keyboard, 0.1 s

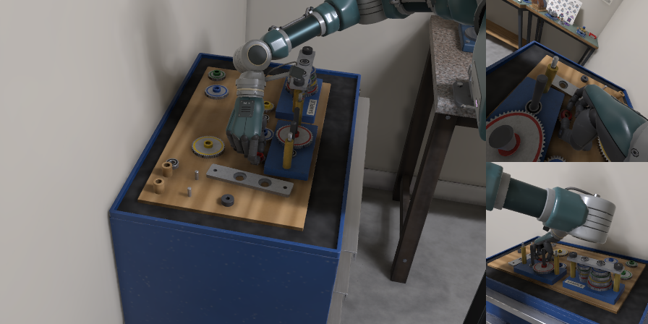R 62 816 1033, 18 98 -7, -28 -2 -96, 7, tips 18 31 107, 19 62 108, 6 44 64, -10 41 57, -22 41 52. Base. Camera 831, 2 62 78, 100 -3 0

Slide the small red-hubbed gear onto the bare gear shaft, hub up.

> d1 r11 e1 x7
